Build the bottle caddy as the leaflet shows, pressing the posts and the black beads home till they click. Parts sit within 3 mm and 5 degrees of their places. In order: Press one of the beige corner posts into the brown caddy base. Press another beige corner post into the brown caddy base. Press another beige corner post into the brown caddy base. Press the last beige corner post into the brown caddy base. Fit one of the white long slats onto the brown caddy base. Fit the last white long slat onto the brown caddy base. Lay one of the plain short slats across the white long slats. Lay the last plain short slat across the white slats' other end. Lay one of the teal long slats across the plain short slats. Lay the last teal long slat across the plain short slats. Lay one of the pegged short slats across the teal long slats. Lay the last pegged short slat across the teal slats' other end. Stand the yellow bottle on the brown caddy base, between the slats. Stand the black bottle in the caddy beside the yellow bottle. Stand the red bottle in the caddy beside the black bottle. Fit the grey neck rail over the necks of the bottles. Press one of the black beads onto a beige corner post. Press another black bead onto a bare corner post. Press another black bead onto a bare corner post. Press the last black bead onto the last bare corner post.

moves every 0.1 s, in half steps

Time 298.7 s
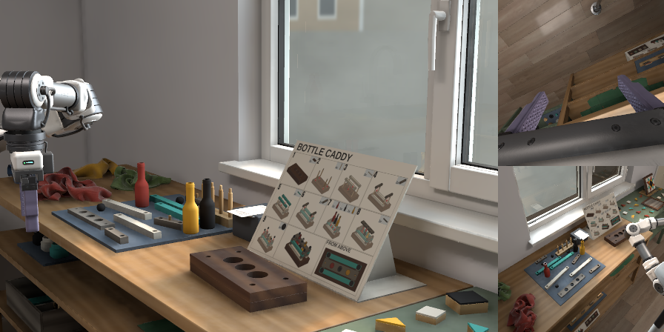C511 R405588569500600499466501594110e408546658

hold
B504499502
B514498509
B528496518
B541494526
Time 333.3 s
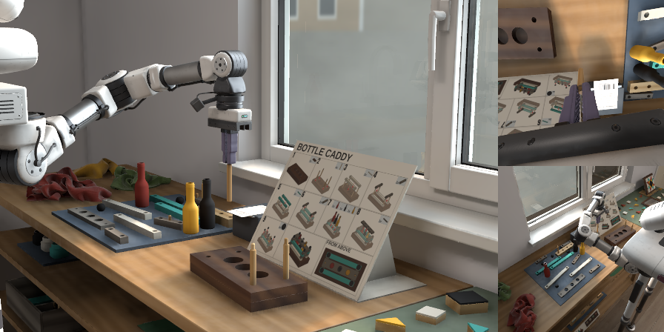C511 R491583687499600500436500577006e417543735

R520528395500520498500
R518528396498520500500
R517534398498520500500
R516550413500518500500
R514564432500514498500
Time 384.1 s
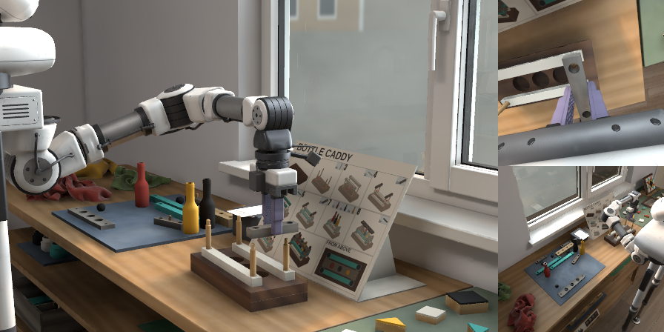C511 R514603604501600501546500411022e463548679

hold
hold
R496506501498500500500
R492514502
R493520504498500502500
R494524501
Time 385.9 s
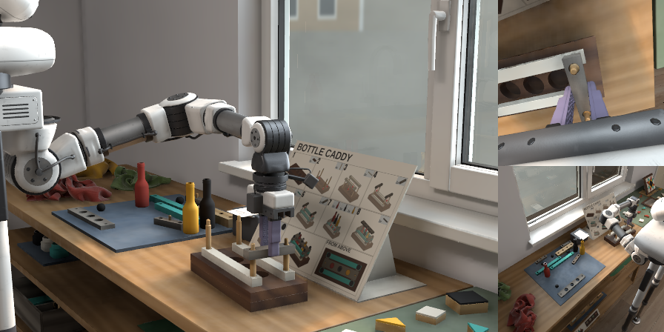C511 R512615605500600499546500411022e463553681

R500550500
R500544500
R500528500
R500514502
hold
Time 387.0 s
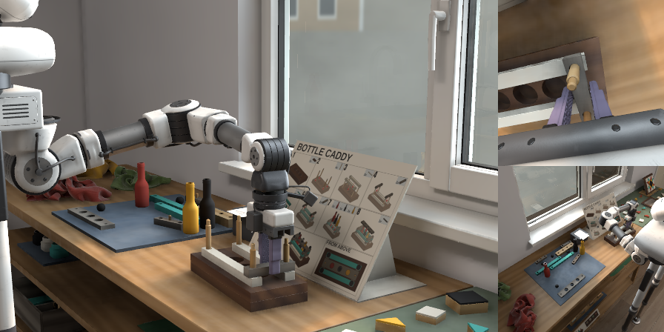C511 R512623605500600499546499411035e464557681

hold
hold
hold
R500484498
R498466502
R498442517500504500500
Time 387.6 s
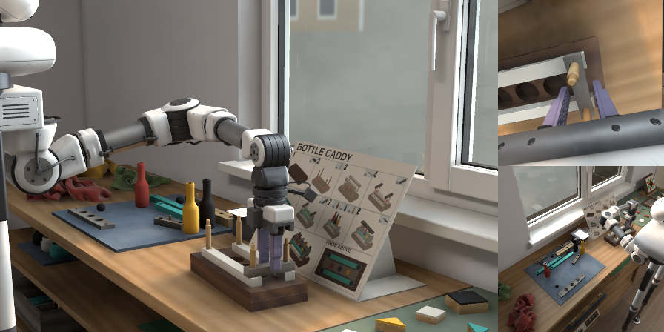C511 R512621605500600499546499411037e464556681

R498430537500510500500
R494444567500520500500
R491472592500528500500
R488490605500530502500
R488494607500532502500e451514574
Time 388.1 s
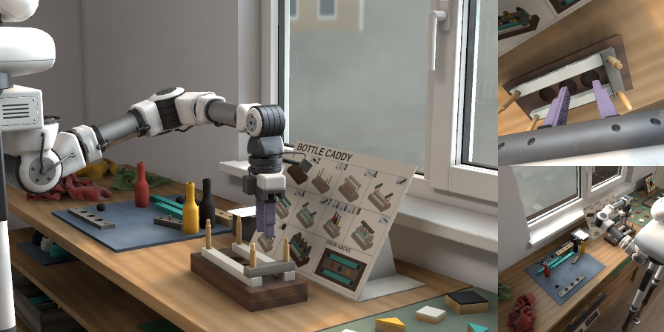C511 R510608624500600499528499404037e454551695

R488496607500532500500
R488496607500532500500
R490498606500532500500
R490500606500532502500
R488502607500532502500
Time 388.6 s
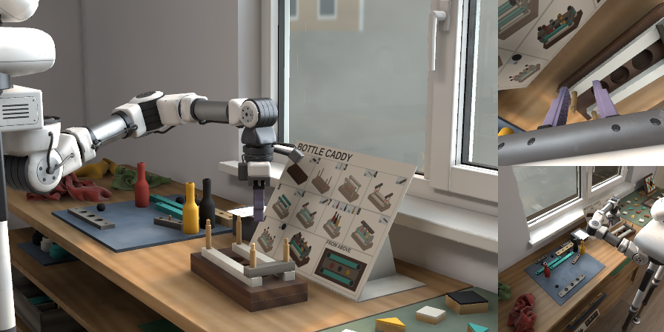C511 R507607652500600499499499400037e439555712

R488504607500530500500
R490506606500530500500
R490508606500532500500
R490510606500532500500
R488512607502532500500
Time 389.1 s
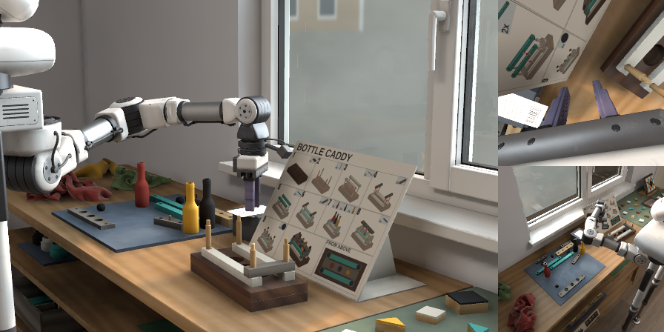C511 R504609681500600499470499405037e425559723

R488514607502532500500
R490516606500532500500
R490516606500532500500
R490516606500532500500
R488514605500532500500
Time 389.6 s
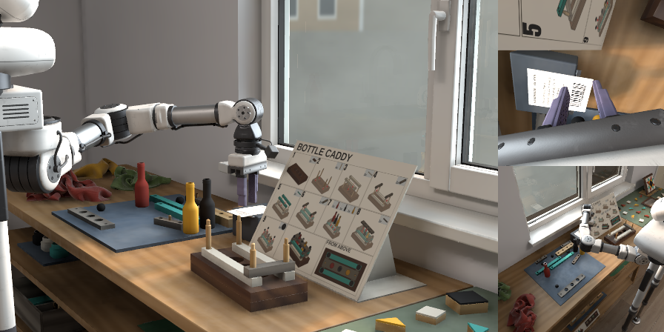C511 R501613710500600499443499418037e413564729

R488514605502532500500
R490516604502532500500
R490516606500530500500
R490516606500532500500
R489516603502532500500
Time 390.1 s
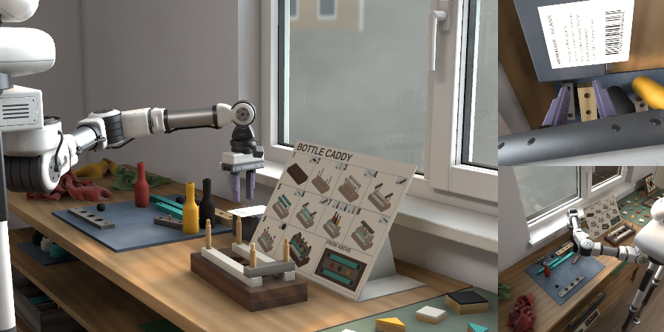C511 R498617738500600499422499438037e409568731

R491524592502528500500
R494532575502522500500
R497538544500514500500
R499534516
R501520504
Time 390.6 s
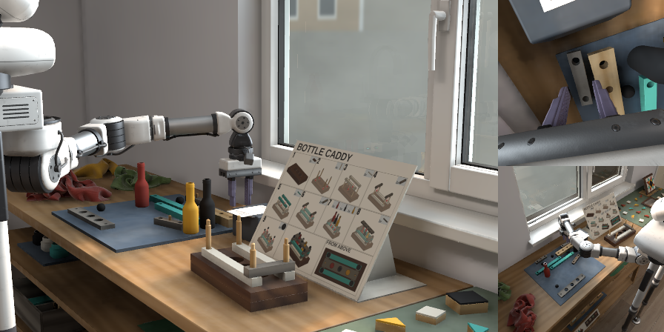C511 R496625754499600499412499452037e410572731

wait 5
R500500498
hold
hold
hold
R500510500
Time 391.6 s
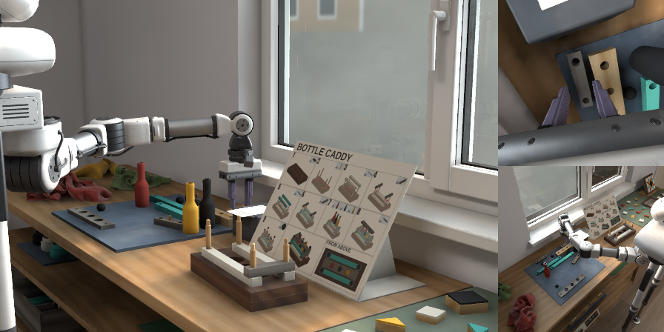C511 R496626754500600500413500451037e409572731

R498522500
R498534500
R498538502
R500534500
R500540500
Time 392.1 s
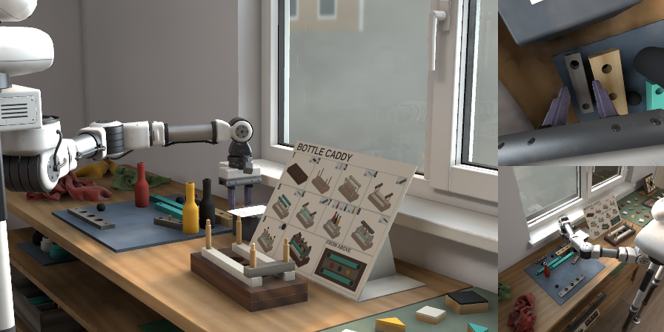C511 R496631754500600500413500451036e409575731

R500542500
hold
hold
R500530502502498498500
R500518502
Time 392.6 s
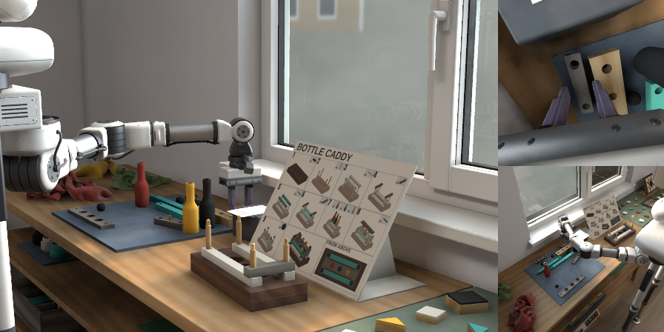C511 R496631754498600499413498451037e410575731

R498502502
R495488507
R489486523
R481490537
R481498537
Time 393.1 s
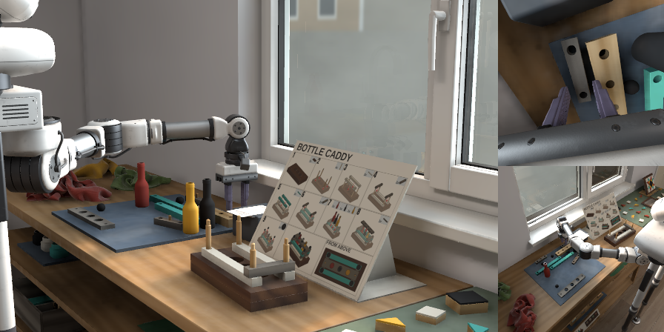C511 R493629760500600500413500451037e408573732

R486502528
R493500514
R497500505
hold
hold
R500500500500500500492
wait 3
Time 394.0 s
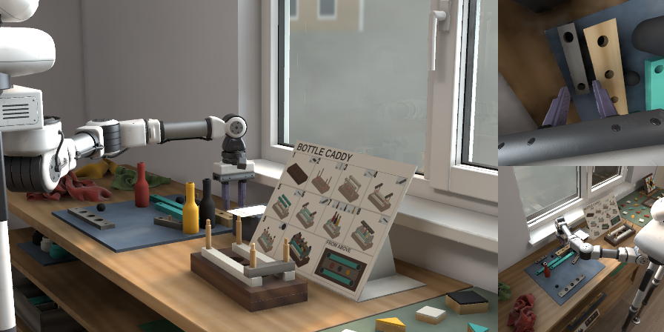C511 R491629762500600500413500451036e407573732

hold
hold
R500506500
R500514502
R500520502
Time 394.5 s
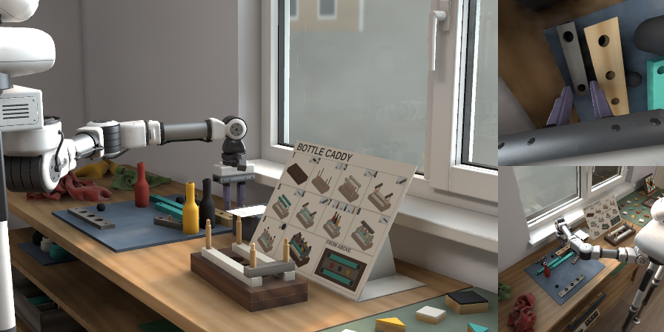C511 R491630762500600500413500451029e407574732

R500524500
R500524500
R500522500
R500516500
R500508500
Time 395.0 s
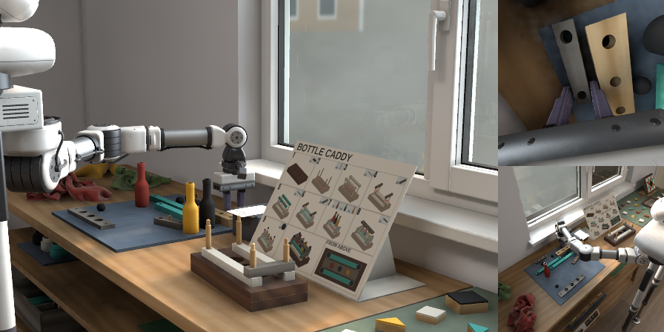C511 R492636762500600500413500451029e407577732

hold
hold
hold
R500500500500500500471
hold
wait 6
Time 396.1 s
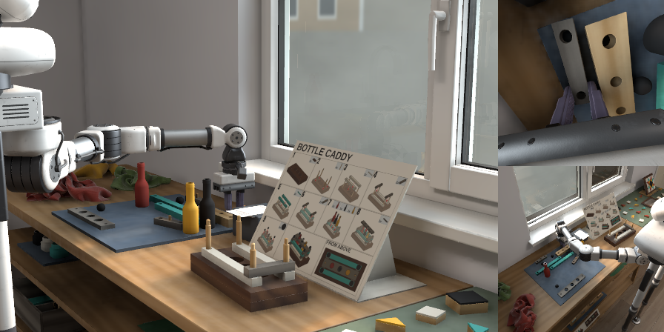C511 R492636763500600500413500451022e407577732

R500484500
R500464498
R500436490500498500500e494476499
R497418478500492500500
R493424450500480500500
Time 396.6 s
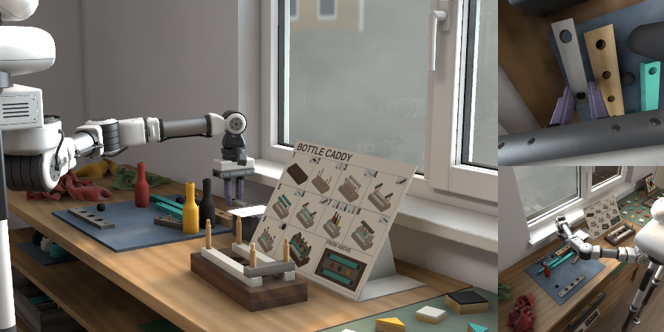C511 R491624760500600500414500449022e406572732

R491444422500470500500
R490462408498464500500
R490472404498462500500
R491480402498462500500
R491480402498464500500
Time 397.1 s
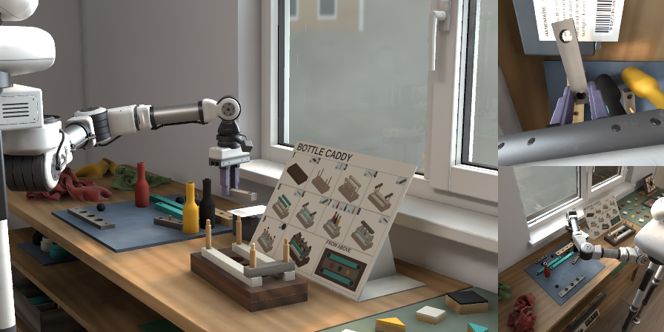C511 R489613737500600500435501424022e399566733

R489482402498462500500
R489484402500462500500
R491484400498462500500
R491482400498464500500
R491484400498464500500
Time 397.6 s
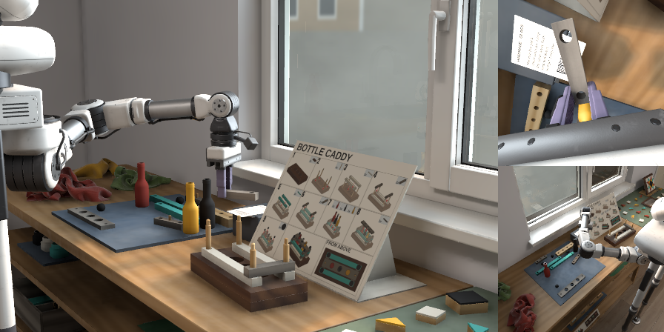C511 R487609713501600500461500408022e399561732

R491484402500462500500
R489484402500462502500
R489484402498462500500
R491482402498462500500
R491482402498462500500
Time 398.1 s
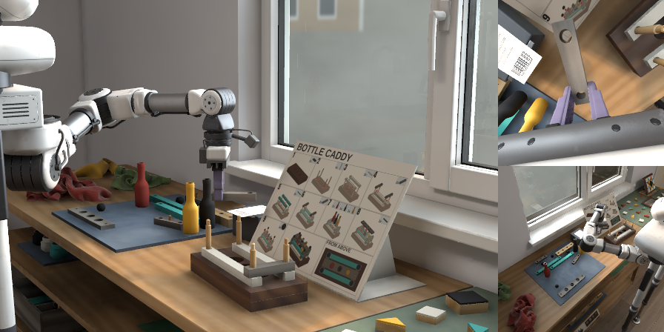C511 R484605687500600500495500400022e406553729

R489484402500462500500
R490484404500462500500
R491484404500464500500
R491486404498464500500e553488472
R491494410498466500500e558512477
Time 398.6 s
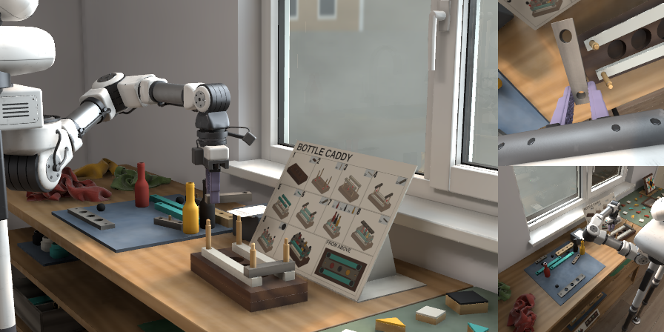C511 R482600658500600500532500405022e418545722

R492508424500470500500e551508479
R496522452500482500500
R497528478500492500500
R499520494
hold
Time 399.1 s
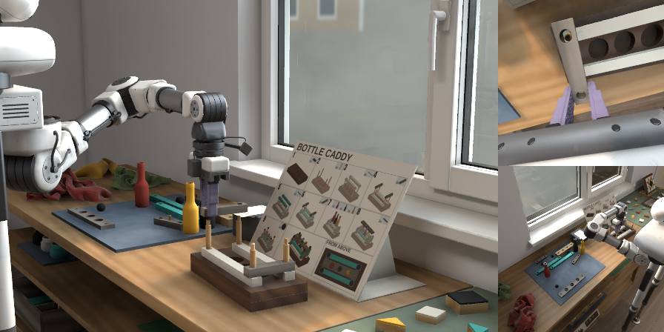C511 R480604647500600500546500411022e426546718

hold
hold
R498510502500498498500
R498520502
R498524502
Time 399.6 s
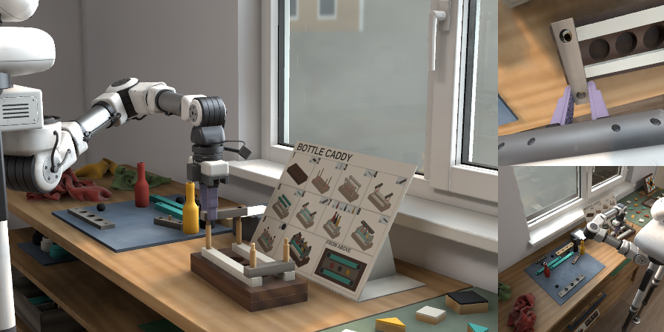C511 R480607647501600500546499411022e425547719

R498524500
R500522500
R500518500
R500510500
hold
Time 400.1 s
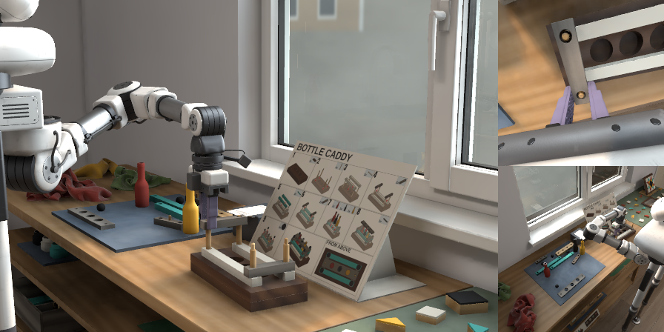C511 R480611647501600500546499411022e426549720

hold
R500512500
R500526500
R500540500
R500550500
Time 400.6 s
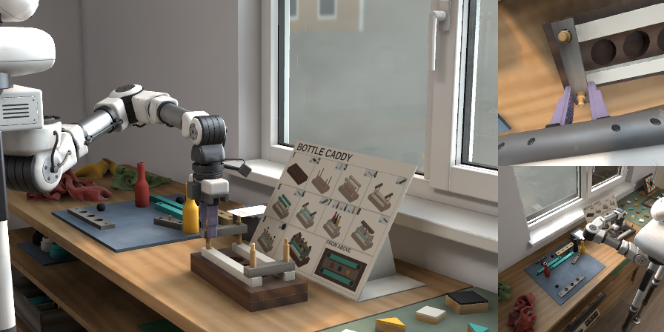C511 R480618647501600500546499411022e426551720

R500544500502500498500
R500528500
R500512500
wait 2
R500502500500500500513
hold
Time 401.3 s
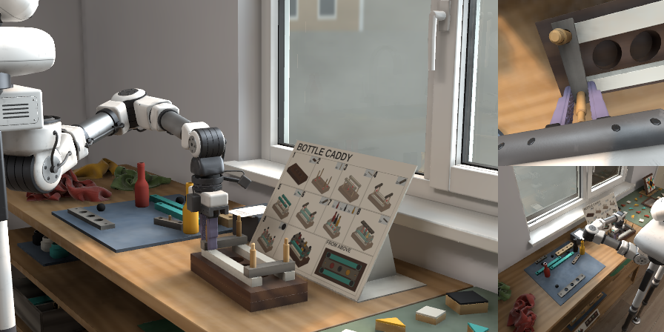C511 R480623647502600500546499411022e428554720

hold
hold
R500500500
hold
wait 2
R500484500
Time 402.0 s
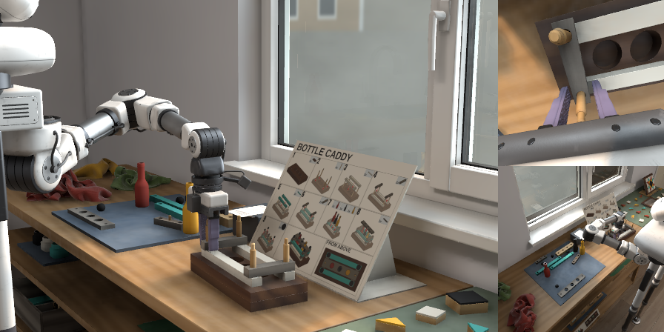C511 R480623647502600500546499411035e428554720

R500462502
R499432506500502500500
R497410515500506502500
R493406534500512502500e463476510
R488414558500520500500
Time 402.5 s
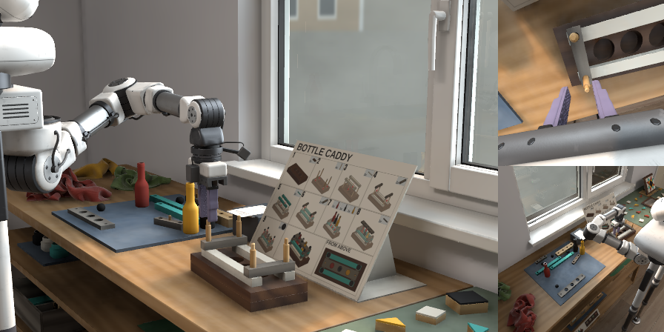C511 R480605650502600500542500409035e422547721

R482434580500530500500
R479456594500536502500
R479476603500536502500
R480486605500538502500
R479490603500538500500e427520522
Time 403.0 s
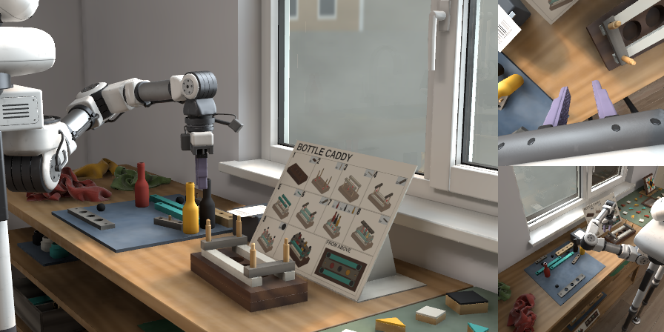C511 R474594675501600500512500401035e403552729

R479492603500538500500e423506514
R477492603500538502500e430504509
R477492603500538502500e433492502
R479494603502538500500e439496501
R479494603502538500500e442492498
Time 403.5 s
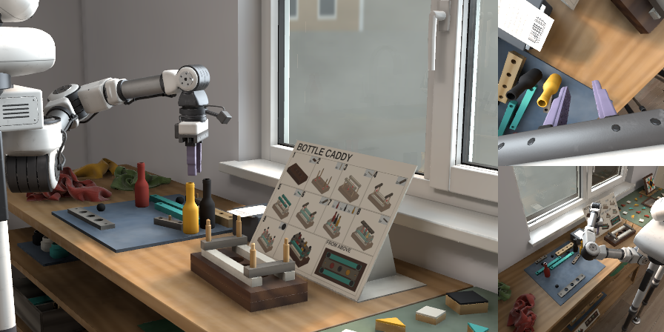C511 R468591703501600500478500403035e384552731

R479496603500538500500e452492496
R478496605500538500500
R477500603502538502500e465500497
R479504603502538502500e472490494
R479510603500538500500e479504498
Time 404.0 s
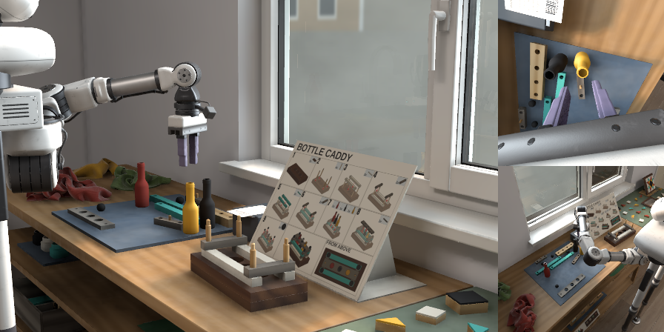C511 R462591731500600500445500416035e374551730

R479516601500540500500
R479522601502540500500
R480530598502538500500e492502500
R482548586500532500500e496504501
R486562568502526500500
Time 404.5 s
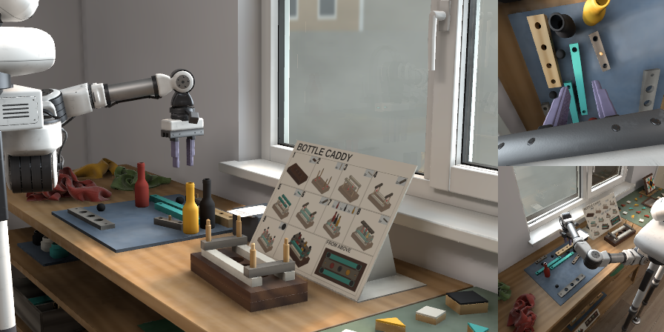C511 R456599756500600499421500439035e371555731

R492560541502516500500
R497544515
R500522502
R502508500
hold
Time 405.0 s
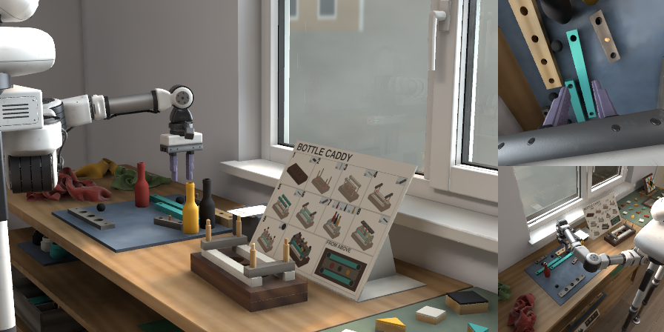C511 R455608762500600500416500445035e371560732

hold
R500514498
R500530500
R500550500
R500564500
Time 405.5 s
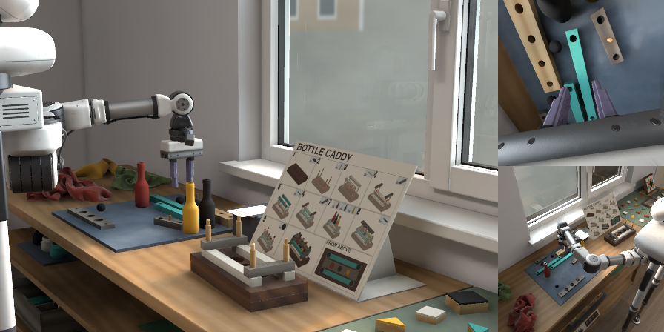C511 R455614762500600500417500445035e370563732

R500570500
R500568500
R500560500
R500552498
R500542498
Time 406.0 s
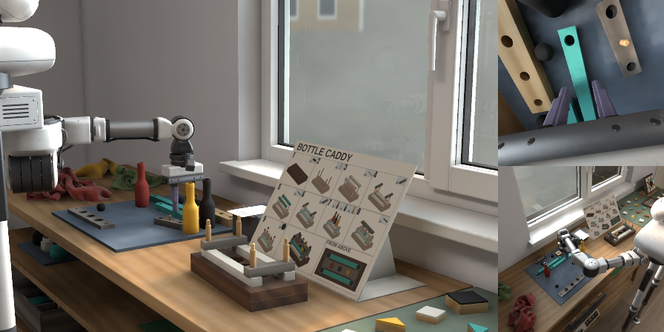C511 R455630762500600500417500445035e369571733

R500534500
R500518502
R500506500
hold
hold
R498500500500500500465
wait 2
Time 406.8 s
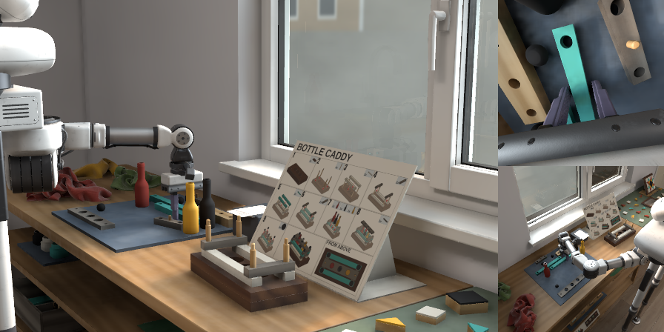C511 R455636762500600500416500445035e369574733

hold
hold
hold
hold
hold
R500482500
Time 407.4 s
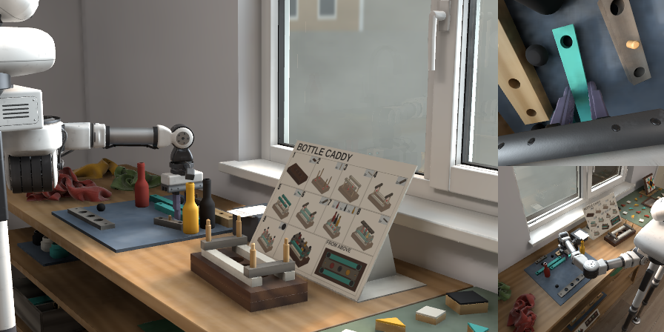C511 R455636762500600500416500445022e369574733

R500460500
R500428500
R500404502
R500390502
R503388495
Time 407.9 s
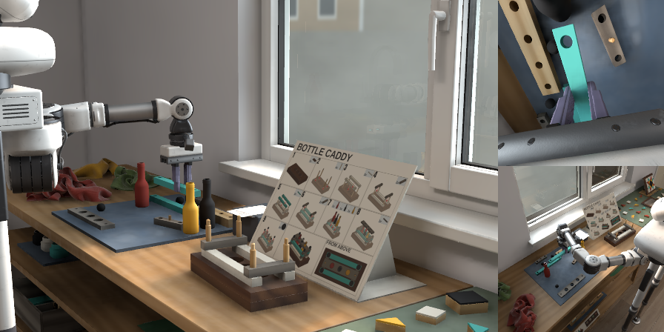C511 R455613762500600500417501445022e370564732

R509396477
R519410455500502502500
R531442428
R539472406498502500500
R541490397498502500500
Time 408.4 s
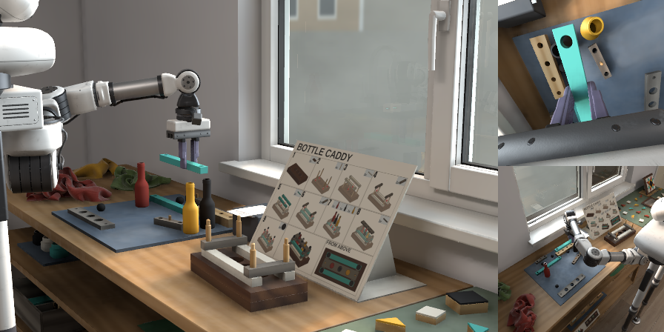C511 R462596744500600500416500446022e374553731

R543494395
R543498395500502500500
R543500395500504498500
R543500395
R543500395498502500500
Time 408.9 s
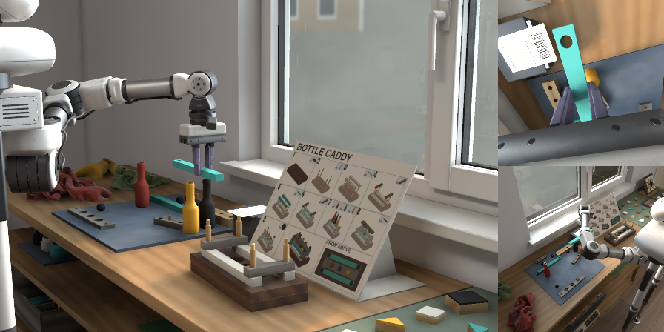C511 R473596719500600500415500448022e384549730

R545500394498502500500
R543500395
R543500395500502500500
R543500395500504500500
R543500395
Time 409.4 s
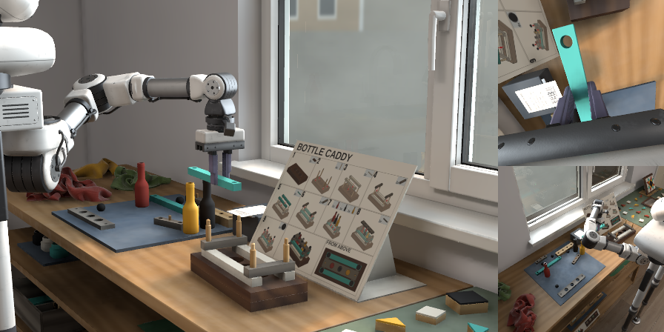C511 R486596688500600500413500450022e403545727

R543500395
R543500397500502498500e586510473
R543500397500504498500e592522470
R543500397e588514463
R543500395500502500500
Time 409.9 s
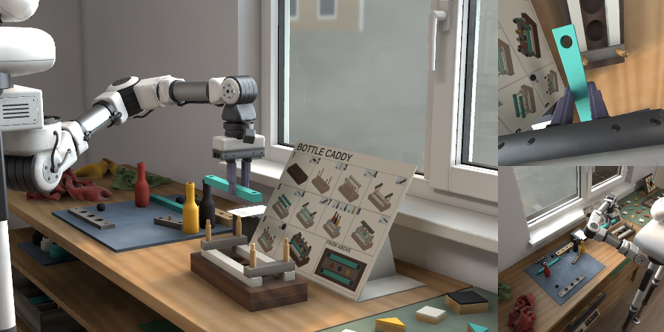C511 R498596660500600500413500452022e426546718

R543500395500502500500
R543500395
R543500395498502498500
R543502397500504498500
R537514408
